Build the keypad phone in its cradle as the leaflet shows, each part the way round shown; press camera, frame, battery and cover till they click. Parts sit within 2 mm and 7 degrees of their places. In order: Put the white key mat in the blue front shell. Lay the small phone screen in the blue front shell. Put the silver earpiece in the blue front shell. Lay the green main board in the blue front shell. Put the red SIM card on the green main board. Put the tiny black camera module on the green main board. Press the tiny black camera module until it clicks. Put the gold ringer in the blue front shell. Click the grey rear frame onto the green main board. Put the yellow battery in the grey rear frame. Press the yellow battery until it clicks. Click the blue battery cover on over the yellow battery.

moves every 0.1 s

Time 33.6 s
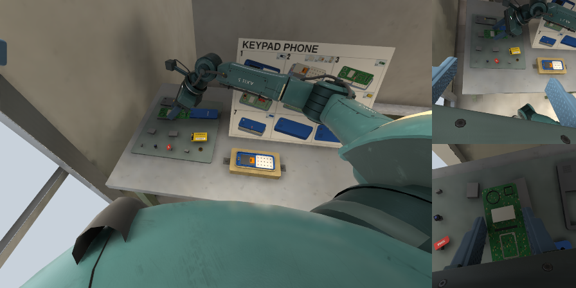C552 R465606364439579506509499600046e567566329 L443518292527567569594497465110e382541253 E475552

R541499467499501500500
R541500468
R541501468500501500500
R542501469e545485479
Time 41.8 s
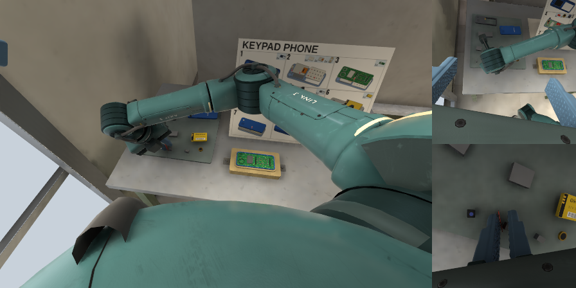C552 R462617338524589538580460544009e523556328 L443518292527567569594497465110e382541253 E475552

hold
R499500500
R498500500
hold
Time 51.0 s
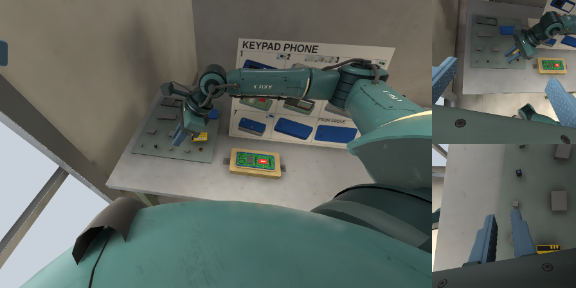C552 R468605333447584487483504598019e575556330 L443518292527567569594498465110e382541253 E475552

R451503510504496506500
R459507509503498505500
R468510507
R481511505501500501500
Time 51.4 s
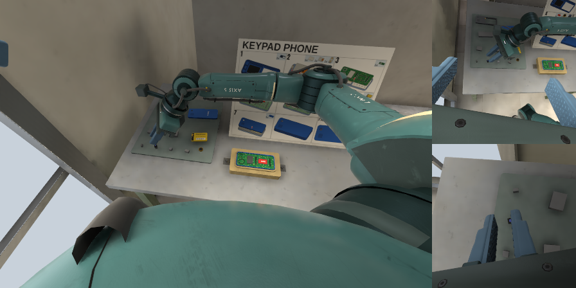C552 R452609336443581488480500598019e559560332 L443518292527567569594497465110e382541253 E475552

R492510503
R498507501
R499504500
hold
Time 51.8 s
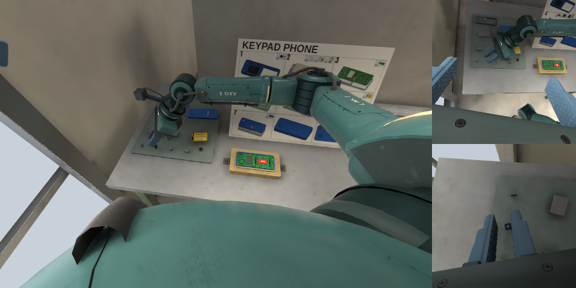C552 R450611337443581488480500598019e557561332 L443518292527567569594497465110e382541253 E475552

hold
hold
R501505501
R501510501
R501511500
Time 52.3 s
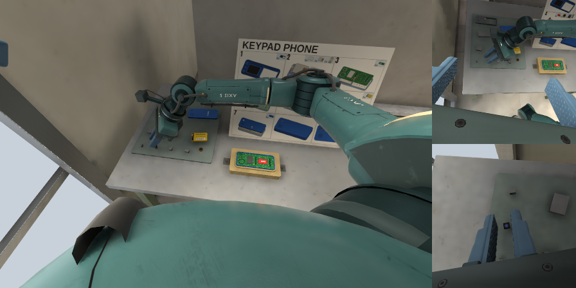C552 R451613337442581488480500598019e557562332 L443518292527567569594497465110e382541253 E475552

R500509499
R500506500
R500503500
R500501500
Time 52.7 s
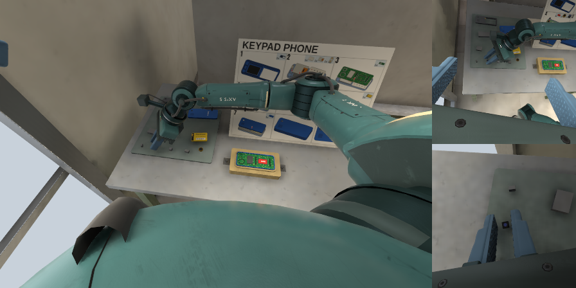C552 R451616337442581488480500598019e556564331 L443518292527567569594497465110e382541253 E475552

hold
R500500500500500500490
hold
hold
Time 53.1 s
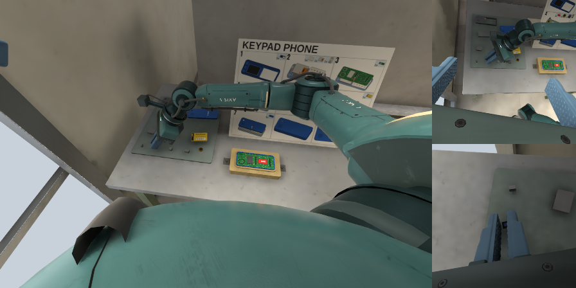C552 R451616337442581488480500598008e556564331 L443518292527567569594497465110e382541253 E475552

hold
R500500500500500500497
hold
hold
hold
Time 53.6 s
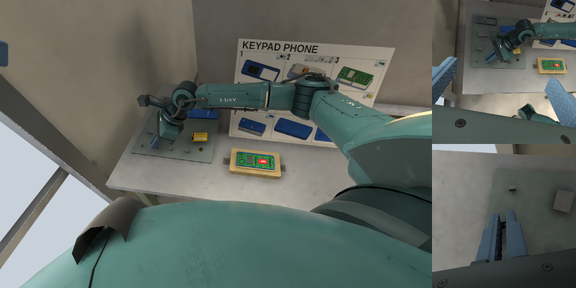C552 R451616337442581488480500598007e556564331 L443518292527567569594497465110e382541253 E475552

R500492500
R503484500
R514479498500502500500
R527479496500504500500
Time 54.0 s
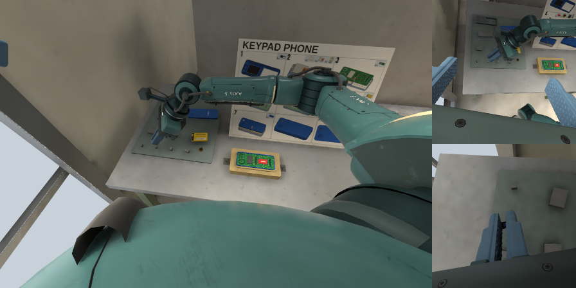C552 R455609336442581490482500598007e560561332 L443518292527567569594497465110e383541253 E475552

R539484494500505500500
R547491493500506500500
R550497492500508500500
R550499492499509500500
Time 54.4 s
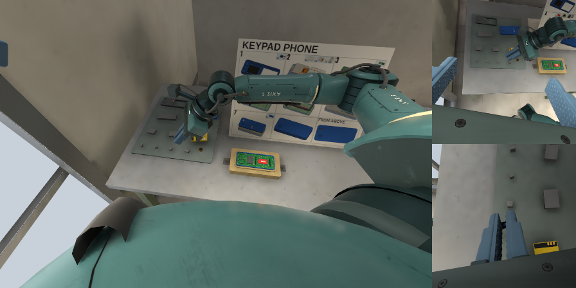C552 R475606333441581496493499600007e580557328 L443518292527567569594497465110e382541253 E475552

R550500492499509500500e549487479
R550501493500508500500
R550501493500508499500
R550501492500508499500
